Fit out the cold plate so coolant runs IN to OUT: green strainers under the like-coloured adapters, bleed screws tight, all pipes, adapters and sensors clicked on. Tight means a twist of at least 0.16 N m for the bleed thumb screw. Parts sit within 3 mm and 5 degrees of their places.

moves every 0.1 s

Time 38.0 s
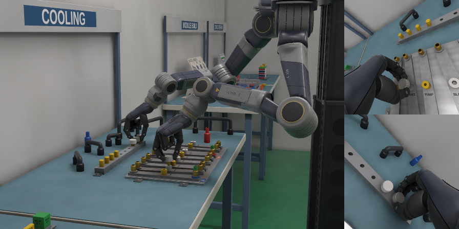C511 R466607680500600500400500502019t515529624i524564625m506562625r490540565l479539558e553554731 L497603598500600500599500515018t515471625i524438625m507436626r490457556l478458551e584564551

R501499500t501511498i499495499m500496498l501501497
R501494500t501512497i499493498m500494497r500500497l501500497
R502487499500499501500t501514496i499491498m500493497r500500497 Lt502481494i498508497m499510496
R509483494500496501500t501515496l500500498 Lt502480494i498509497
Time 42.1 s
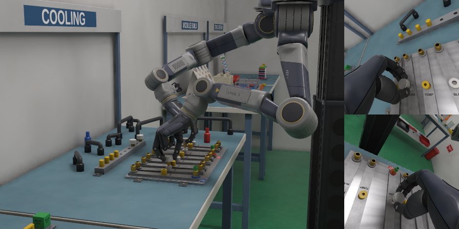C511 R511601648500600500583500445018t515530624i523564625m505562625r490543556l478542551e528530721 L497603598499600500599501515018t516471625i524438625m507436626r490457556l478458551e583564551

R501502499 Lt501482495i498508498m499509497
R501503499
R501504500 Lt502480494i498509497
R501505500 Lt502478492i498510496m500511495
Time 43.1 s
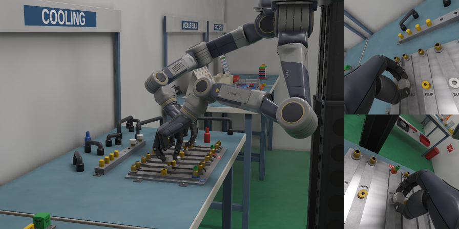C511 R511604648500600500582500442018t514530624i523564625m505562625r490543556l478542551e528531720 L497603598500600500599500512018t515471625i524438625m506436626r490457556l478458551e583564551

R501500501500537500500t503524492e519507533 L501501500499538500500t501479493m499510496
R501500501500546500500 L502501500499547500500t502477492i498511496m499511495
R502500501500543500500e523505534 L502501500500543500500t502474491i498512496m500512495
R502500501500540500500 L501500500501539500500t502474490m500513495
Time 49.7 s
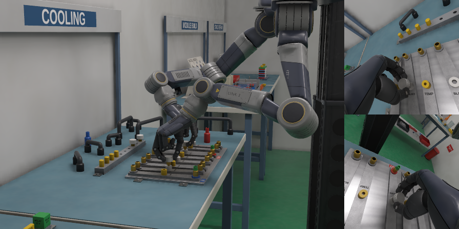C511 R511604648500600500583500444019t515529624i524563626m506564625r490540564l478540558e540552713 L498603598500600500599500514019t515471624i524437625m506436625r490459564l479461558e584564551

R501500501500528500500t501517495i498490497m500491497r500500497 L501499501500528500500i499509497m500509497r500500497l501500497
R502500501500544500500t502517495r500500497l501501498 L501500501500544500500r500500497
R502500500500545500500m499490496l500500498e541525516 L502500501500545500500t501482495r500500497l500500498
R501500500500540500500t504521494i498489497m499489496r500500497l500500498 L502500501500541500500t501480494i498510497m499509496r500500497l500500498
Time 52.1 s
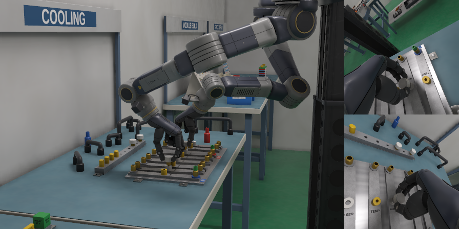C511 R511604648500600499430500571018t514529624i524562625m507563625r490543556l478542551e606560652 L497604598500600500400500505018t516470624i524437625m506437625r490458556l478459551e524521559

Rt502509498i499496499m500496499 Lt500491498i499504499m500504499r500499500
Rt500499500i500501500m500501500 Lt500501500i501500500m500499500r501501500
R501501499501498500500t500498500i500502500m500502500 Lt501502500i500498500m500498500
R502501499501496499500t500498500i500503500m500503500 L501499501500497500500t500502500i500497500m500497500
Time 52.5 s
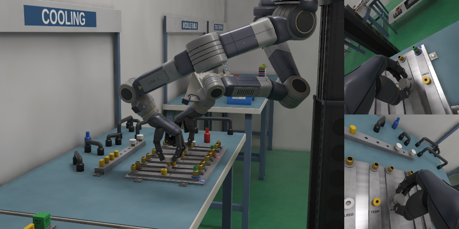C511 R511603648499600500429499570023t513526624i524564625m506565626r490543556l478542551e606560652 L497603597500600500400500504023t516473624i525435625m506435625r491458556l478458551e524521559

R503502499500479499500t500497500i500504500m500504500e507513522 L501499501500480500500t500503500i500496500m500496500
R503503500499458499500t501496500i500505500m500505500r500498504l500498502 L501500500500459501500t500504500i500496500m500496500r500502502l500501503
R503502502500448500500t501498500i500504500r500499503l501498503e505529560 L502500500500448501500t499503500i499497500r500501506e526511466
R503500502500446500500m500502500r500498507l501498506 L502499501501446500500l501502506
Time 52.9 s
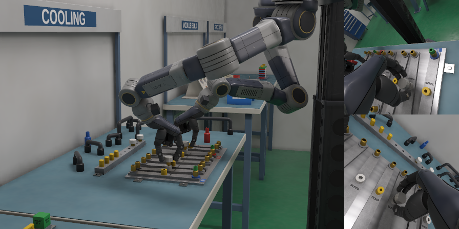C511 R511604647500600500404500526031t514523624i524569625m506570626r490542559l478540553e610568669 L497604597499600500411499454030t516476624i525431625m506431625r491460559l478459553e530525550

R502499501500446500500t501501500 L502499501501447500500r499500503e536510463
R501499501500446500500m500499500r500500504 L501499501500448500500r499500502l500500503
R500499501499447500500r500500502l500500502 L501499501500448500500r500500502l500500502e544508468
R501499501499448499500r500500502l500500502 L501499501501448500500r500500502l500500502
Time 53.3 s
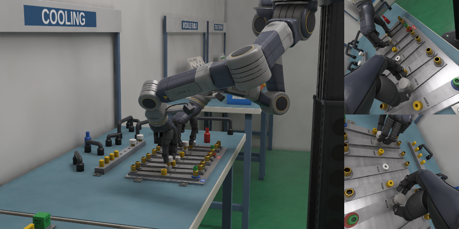C511 R511604647499600500420500440030t515524624i524569626m506570626r490541564l479539558e600575694 L497604597500600499481499402031t515476624i524431625m506430625r490459563l478461558e548529535

R502500502499451499500 L502499501501451500500r500500502e539501477
R502501503499456499500 L502499501500456501500r500500502
R501501503500459499500r500499501 L501500501499459501500r500500502
R501501503500463499500e452480534 L501500502500463500500
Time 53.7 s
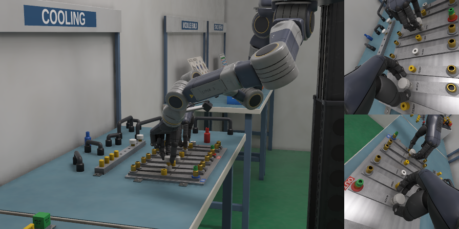C511 R511604647499600501474500403030t515524624i524569626m506569626r490540566l479539559e578572716 L498604598499600499545499411031t515476624i524431625m506430625r490460566l478461559e562527526

R501501503500466499500 L501499501501466500500e516504496
R501501502500468499500 L501499501501468500500e523523502
R501500501499467499500 L501499502501467500500
R501499502499465500500 L501499501500464500500
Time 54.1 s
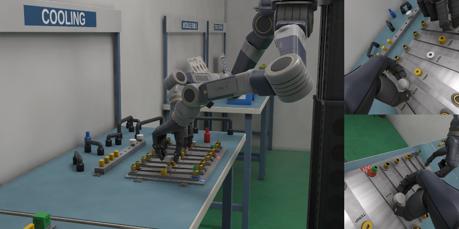C511 R512604648500600500518500402030t515524624i524569626m506569626r490540566l479539559e560563723 L498604598500600500578500438031t515476624i524431625m506430625r490460566l478461559e571535527

R501499502500463500500 L500499500499462501500
R500500501500458500500 L499500500499457501500
R500500501500452500500 L499500499499451500500
R500499501500462500500 L500500499500460500500
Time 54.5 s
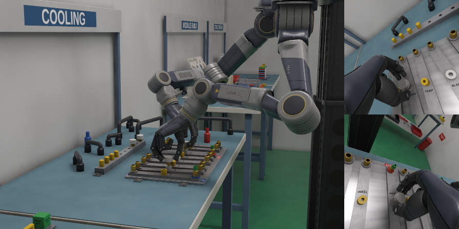C511 R511604648500600500578500438030t515524624i524569626m506569626r490540566l479539559e542553717 L497603598499600501600501505031t515476624i524431625m506430625r490460566l478461559e583559544

R500499500499482500500 L502500499499481500500
hold
hold
L501500501
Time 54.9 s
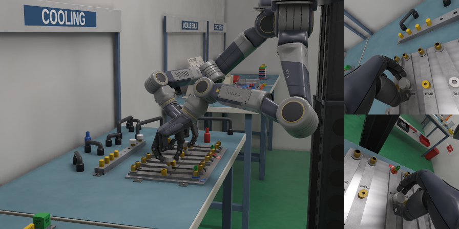C511 R511604648500600499583500445030t515524624i524569626m506569626r490540566l479539559e539550714 L498603598499600500599501514031t515476624i524431625m506430625r490460566l478461559e584563550

hold
Rt500505500i500494500m500494500 L501500501500500500500t500495500i500505500m500505500
hold
Rt500505500i500494500m500494500 Lt500495500i500505500m500505500
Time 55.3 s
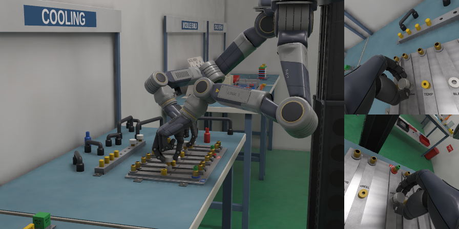C511 R511604648500600499583500444023t515527624i524565626m506565626r490540566l479539559e539550714 L498603598499600500599501514023t515473624i524435625m506434626r490460566l478461559e583563550

Rt500501500i500499499m500499499 L501499500t500496500i500505500m500505500
Rt501509497i499494498m500495497r500501499l500500499 Lt500499500i500501500m500501500
Rt502519494i498490497m500491496r500500497l500500497 Lt501490497i499505498m500505497r500500499l501500499
R501499501t503525491i498487496m499487495l501500497 Lt502480494i498509497m500509496r500500497l501500497
Ri498487496r500500497 Lt502475491i498512496m500512495
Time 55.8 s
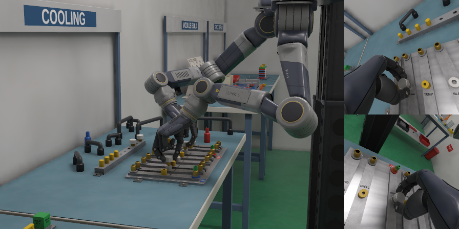C511 R511604648500600499583500444019t515530624i524564625m506564625r490540563l479539557e539550714 L498604598500600500599500514019t516471624i524437625m506436625r490460564l479461557e583563550

R501499501500505500500i498487496r500500497l501501498 L501499500500505500500r500500497
R502499501501525500500t502520494i498489497m500490496r500500497l501500498e517511516 L501499500500526500500t501483495i499508498m499509497r500500497l500500498
R502500501501544500500t502516495i499491497m500492497r500500497l500500498 L501500500500544500500l500500498
R502500500500546500500t503519494i499490497m500491496r500500497l500500498 L502500500500546500500t501480493i499509497m499510496r500500497l500499498e477444449
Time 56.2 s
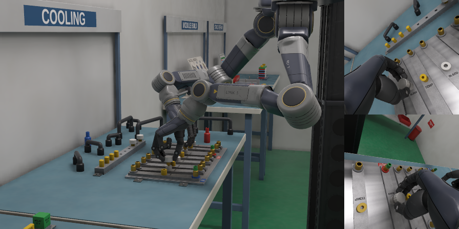C511 R511604648500600500551500414019t513529624i524563625m506564625r490540560l479540554e547556720 L498604598500600500596500471019t516470624i524437625m506436625r490460561l479460555e581554538

R502500500500541500500t504522493i498489497m500489496l500500498 L502500501500541500500t501478492i498510496m500511495r500500497l501499498
R502500500500537500500t505524491i498488496m500488495r500501498l500501498 L501500501500537500500t501476491i498512496m500512495l500499498
R502500500500534501500 L501499500500534500500r500499497l500499498
R502500500500531501500r499501498l500501499e534516496 L501499500500531500500
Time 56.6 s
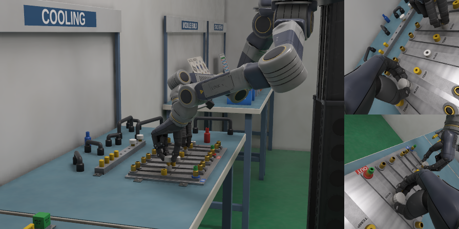C511 R511604648500600500499500400019t513529624i524563625m506563625r491541558l479541552e565565722 L498604598500600499566499425018t517470624i524438625m506436625r490459557l479459552e567529525

R502500500500529500500r499501499l500501499 L500499500500529500500t500476491l500499499
R502500500500532500500 L500499500500532500500m500512495r499499499l500499499e489506507
R502500499500536500500 L500499500500537500500e493525513
R502500499500539500500t506524492r500502499 L500499500501540500500
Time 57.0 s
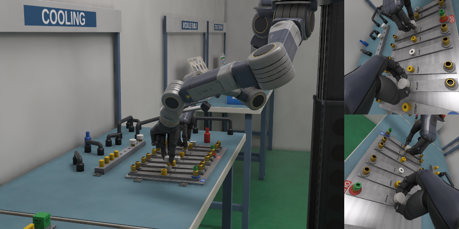C511 R511604648500600500450500413018t513529624i524563625m506563625r490541557l478541551e581572715 L498604598499600499521499402018t517470624i524438625m506436625r490458556l478458551e560528527

R501500499500543500500 L500499500501543500500t499476491r500498499
R501500499501546500500 L500499501500546500500e462500522
R502500499501548500500e541497443 L500499501499549500500
R502501499501550500500 L500499501499551499500
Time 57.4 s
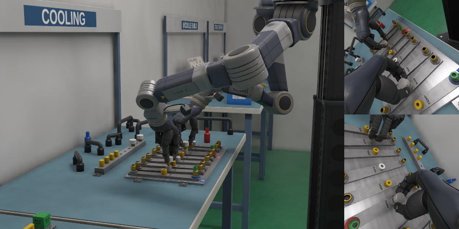C511 R511604648500600500409500458019t514529624i524563625m506563625r490543556l478541551e602575691 L498604597499600500462499408018t517470624i524438625m506436625r490457556l478458551e546529536

R502501499501552500500 L500499501499553499500e456491537
R502501499500554500500 L500499501499555500500
R502501499501554500500 L501499501499555500500e463485540
R501501498501554500500 L501499502499555499500e469484539
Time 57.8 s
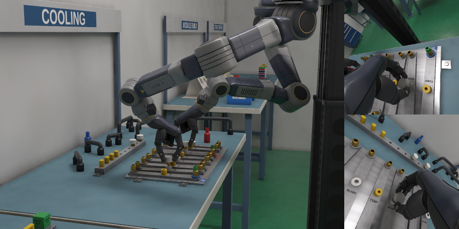C511 R511604648500600499411501546018t514529624i524563625m506563625r490543556l478541551e610566664 L497604597499600501403499474018t517470624i524438625m506436625r490457556l478458551e529524552

R501500498501544500500 L501499502499545499500
R501499499501523500500t507525491 L501499502499524499500
L501499502499507500500
R501500499 Lt498477491
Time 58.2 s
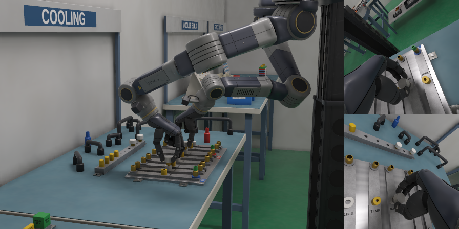C511 R511604648500600500430500571019t514529624i524563625m506563625r490543556l478541551e606559651 L497604597499600500400499505018t517469624i524437625m506436625r490457556l478458551e523521559

hold
Rt504514496i498493498m500494498 Lt499487496i499507498m500507497
R501500499500498500500t500501500i500499500m500499500 Lt500499500i500501500m500501500
Rt500499500i500501500m500501500 Lt500501500i500499500m500499500
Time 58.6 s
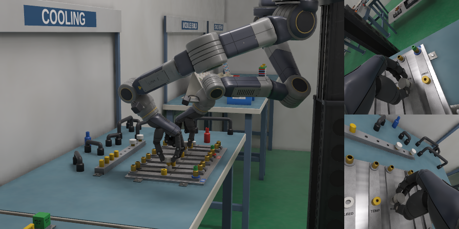C511 R511604648500600500429500571021t513528624i524563625m506564626r490543556l478541551e606559651 L497604597499600500400499505020t517471624i525436626m506434626r490457556l478458551e523521560

R501500499500498500500t500498500i500503500m500502500 L502499501499499500500t500503500i500498500m500498500
R502501499500488500500t501497500i500504500m500504500 L502499501500488500500t500503500i499497500m500497500e503500494
R502502500500467499500t501496500i500505500m500504500r500499502l500499501e511519534 L503500501500467500500t500504500i499495500m500496500r500501502l500501501
R503501501500451499500t501497500m500504499r500497503l500499503 L503500500500451500500t499503500m500497500r500502504l501502503
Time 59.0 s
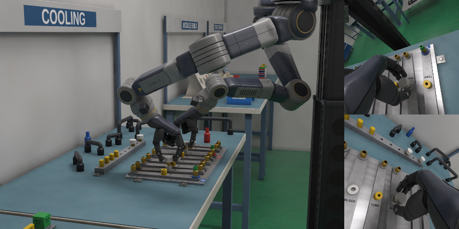C511 R511605648501600500410500544029t514524624i524568625m506569626r490542557l478541552e609563658 L497604598499600500404499472028t517474624i524431626m506430626r490457557l478458551e526522556

R502499502499445500500t501499500m500502500r500498506l500499503e501529562 L503500500500446500500m500499499r500504505l501502506e530512463
R502499501499445500500r500499504l501499505 L502499500500446500500r500502506l500501504
R501499501500447500500r500500503 L502499501500447500500t499501500r500500504e540510463
R501499501500448500500r500500502l500500503 L501499501501448500500r500499503l500500502e542507466
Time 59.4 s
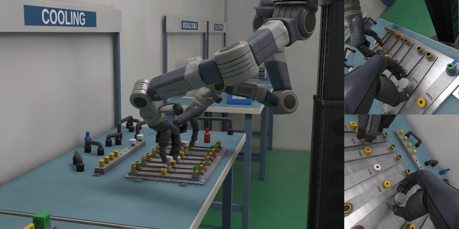C511 R511604647500600501406500465031t515524624i524569625m506570626r490540562l479540557e605574685 L498604598499600499455499411031t516476624i524430626m506430625r490460563l478460556e541527539

R501499502499448500500r500500502l500500502 L502500500501449500500m500500501r500500502
R501499502499449500500r500500502l500500502 L502500501500450500500r500500502e540502475
R502500502499453499500r500500502 L501499501500454500500r500500502l500500501
R502501503500458498500r500500502 L501499501500458501500e523489484
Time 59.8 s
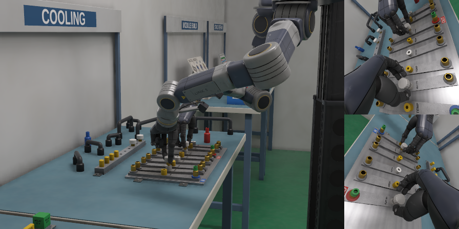C511 R511604647499600500455500411031t515524624i524569625m506570626r490540565l478540559e586574711 L498604597500600499526499403031t515476624i524430626m506430626r490460566l478460558e558527528

R501501503500462499500 L501500501500461501500l501500501
R501501502499466499500 L501499502501466500500e512495493
R501500502499469499500 L502499502501469500500e521519499
R501500502500470499500 L502500502501469500500l500501501e530538506
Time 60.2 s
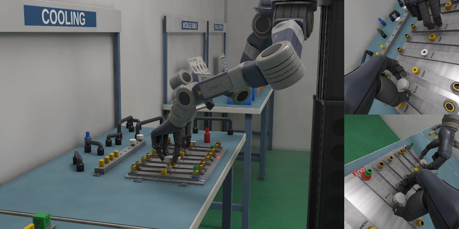C511 R511604648500600500499500400031t515524624i524569625m506570626r490540566l478540559e567566722 L498604598500600500565500424031t515476624i524430626m506430626r490460566l479460559e565527525

R501500501500467500500 L500499501500466501500
R501499501499463500500 L499499500499463500500
R501499501500460500500 L499499499499460500500
R500500501500454500500 L499500499499453501500
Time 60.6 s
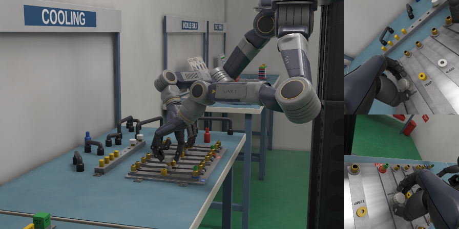C511 R511604648500600500559501419031t515524624i524569625m506570626r490540566l478540559e550557721 L498604598500600500598500478031t515476624i524430626m506430626r490460566l479461560e579549535

R500500501500454500500 L500500500500452501500
R500499501499472500500 L501499500500470500500
hold
R502499500500499500500
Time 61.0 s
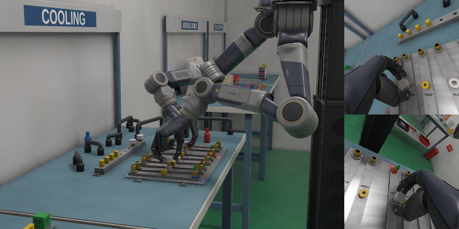C511 R511604648500600499583500444031t515524624i524569625m506570626r490540566l478540559e539550715 L497603598499600501599501514031t515476624i524430626m506430626r490460566l479461560e584563550

L502501500499500500500
R501500501
hold
hold
hold
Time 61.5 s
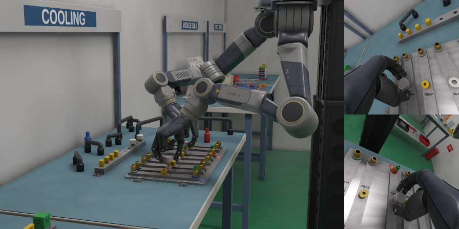C511 R511604648500600500583500444031t515524624i524569625m506570626r490540566l478540559e539550715 L498604598499600500599501514031t515476624i524430626m506430626r490460566l479461560e584563550

L501499501
R501499500
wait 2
Ri499499500m500499500 Li500502500m500502500
Rt500505500i499495500m500494500 Lt500496501i500506500m500506500
Ri500495500
Ri500495500m500494500 Lt500495500i500506500m500506500
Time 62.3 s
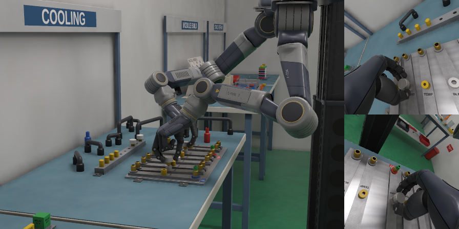C511 R511604648500600500583500444024t515527624i524566625m506566626r490540566l478540559e539550714 L497604598499600500599501514024t515473625i524435626m506434626r490460566l479461560e583563550

Rt500504500i501500500m500494500 Lt500494499i500506499m500501499
Rt501505499i499497499m500497498 Lt500498499i500506499
Rt502515496i499493498m500493496r500500498l501500498 Lt500493498i499504499m500505498
Rt502518494i498491497m500492495r500500497 Lt501484496i498507498m500510497r500500497l501499498
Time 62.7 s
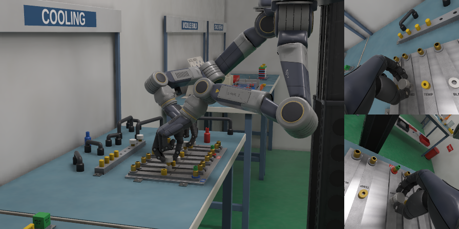C511 R511604648500600500583500444020t515529624i524564625m506564625r490540565l479540558e539550714 L497604598499600500599501514020t515472624i524438626m506435625r490460566l479461560e583563550

Rt502516495l501500497 Lt501481494i498509497m500511496
R502500501500514500500t502517495i499491498m500490497r500500497 L502499501500515500500r500500497l501500497
R502500501500537500500i499490498r500500497l500500498e529519521 L502500501500537500500r500500497l500500498
R502500500500546500500t502518494i499490497m499490496l500500498 L502500501500546500500r500500497l500500498
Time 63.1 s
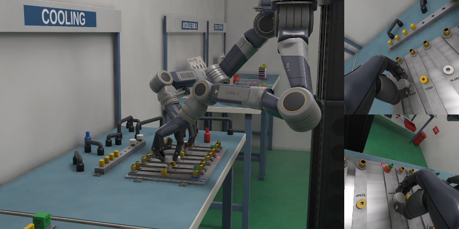C511 R511604648500600500559500419019t515529624i524563625m507564626r490540561l479540555e545554719 L498604598499600500598501479018t516471624i524438625m507436625r490460562l479460556e582557541

R502500501500543500500t503521493i498489497m499488495r500500497l500500498 L502500501500543500500t502479493i498510497m499511496r500500497l500500498
R502501501500539500500t503525491i498488496m499487494l500501498 L502500501500540500500t502476492i498512496m499513495r500500497l501499498
R502500500500536500500r500501497l500501498 L502499501500536500500t502475491m499514495l501499498
R502500500500533500500m500488495l500501498e535517498 L501499500500532500500t502475491r500499497l500499498e464452487
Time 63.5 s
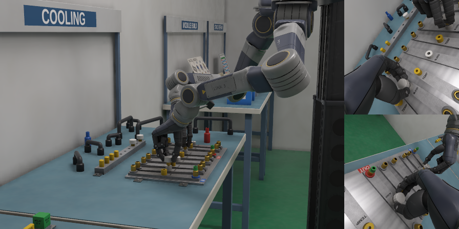C511 R511604648500600500505500400018t514529624i524563625m506563625r490541558l479541553e563564722 L498604598499600499570500429017t516470624i525439625m505436625r490460559l479460554e569532526

R502500500500531500500l500501498 L500499500500530500500l500500498
R502501500500531500500r500501499 L500499500500531500500t501475491l500500498
R502501499501535500500 L500499500500535500500e491517511
R502501499501539500500 L501499500500539500500t499475491m500512495r499499499l500499499
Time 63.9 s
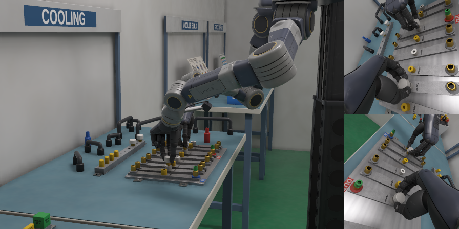C511 R511604648500600500455500410018t514530624i524563625m507563625r490542557l478542551e579571717 L498604598499600499528500404017t518470624i525439625m505437625r490459557l479459551e561527526

R502501499500542500500t504524491r499501499 L501499500500543499500
R501500499500546500500 L500499501500547499500
R502501499501549500500e545500442 L500499501500550499500t497475491r500499499
R502502499501552500500e533495451 L500499501500553500500
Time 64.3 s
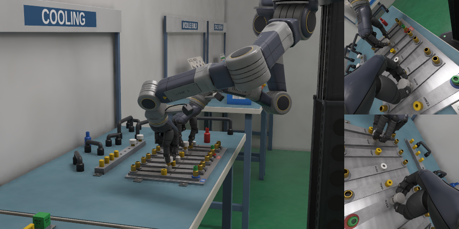C511 R511604648500600499412500453018t514529624i524563625m507563625r490542556l478542551e601575693 L498604598499600500467499406017t518470624i525439625m505437625r490458556l478459551e547530535

R502502499501554500500 L500499501500555500500
R502502499501555500500 L500499502499555499500e458488540
R502502499501555500500 L500499502499555499500e461483541
R501501498501555500500e497470433 L500499502499556500500e467483540
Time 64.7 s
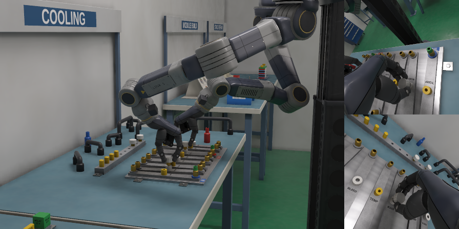C511 R511604648500600500406500533018t514529624i524563625m507563625r490542556l478542551e610567666 L498604597499600500408499460017t518470624i525439625m505437626r490457556l478458551e529524551

R501500498500548500500 L500499502499549500500t496475491r500499500
R500500499500527500500t505525491r500501500 L500499503499528499500
hold
R501500499 Lt496477491i497513495m500514494
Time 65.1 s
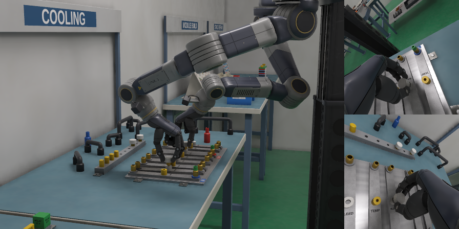C511 R511604648500600500430500571018t514529624i524562625m507563625r490543556l478542551e606560652 L497604597500600500400500505017t517469624i525438626m505436626r490457556l478458551e523521560

hold
Rt504517495i498493498m499492497 Lt497485495i498509497m500509496
Rt501504499i500498499m500498499 Lt499496499i500502499m500502499
Rt500499500i500501500m500501500 Lt500501500i500499500m500499500
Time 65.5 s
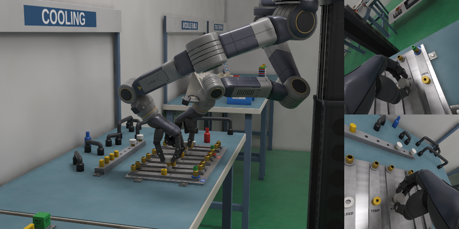C511 R511604648500600500429500571020t514528624i524563625m506564625r490543556l478542551e606560652 L497604597500600500400500505019t518470624i525437626m505435626r490457556l478458551e523521560

R501500499500498500500t500498500i500502500m501502500 L502499502500499501500t500502500i500498500m500498500
R501501499500491500500t500497500i500504500m500504500 L502499502500492500500t499504500i499498500m500497500
R502502500500471499500t501496500i500505500m500505500r500499501l500500501 L503500501500471500500t499505500i499495500m500496500r500501501l500500501e510506484
R503501501500453499500r500498503l500499504e511526549 L504500501500453500500t498505500i499495499m500496499r500502503l500500503
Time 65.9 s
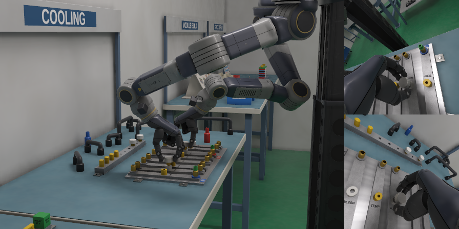C511 R511605648501600500412501547029t514524624i524568625m507569625r490542557l478542552e608563657 L497604598499600500403499476028t517474624i525432626m505430626r490457557l478458551e525522556

R503499501500446500500t501499500r500499503l500499503 L504499500500446500500i499496499m501499499r500503504l500501503
R502499501499446501500i500501500r500499506l501498505e489526568 L503499500500446500500i499499500r500502506l501502505e534511462
R501499501499447500500r500499505l500500503 L502500500500447500500r500500504l500501503
R500499501499447500500r500500504l500500503 L501500501500448500500t499500500r500500503l500500503e540508467
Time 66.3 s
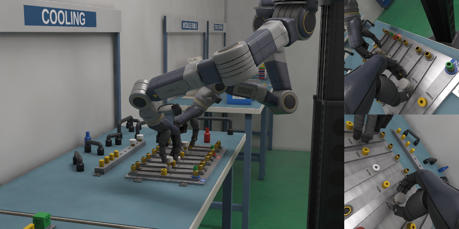C511 R511604648500600501405500468031t515524624i524569625m507570626r490541563l478540557e605574686 L498604598499600499452499413032t516476624i524429626m506430625r490460563l478460556e540527540

R501499501499448500500r500500502l500500502 L501499501501448500500i500501500r500500502l500500502
R501499501499449500500r500500502 L502499501501449500500r500500502e542502473
R502500502500453499500 L502499501501453500500r500500502
R502501504500457499500l501500501 L501500501500458501500r500500502l501500501e524491484
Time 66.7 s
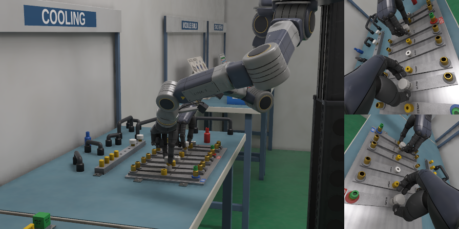C511 R511604647499600501452500412031t515524624i524569625m507570626r490541565l478540559e587574709 L498604598500600500523500403031t515476624i524430626m506430625r490460565l478460558e557528528

R501501503499461499500 L500500501500461501500
R501501503499465499500l501499501 L501499501501465500500e511491492
R501501502500469499500 L502499502501469500500l500501501e519514498
R501500502500470499500 L502499502500470500500e529537506
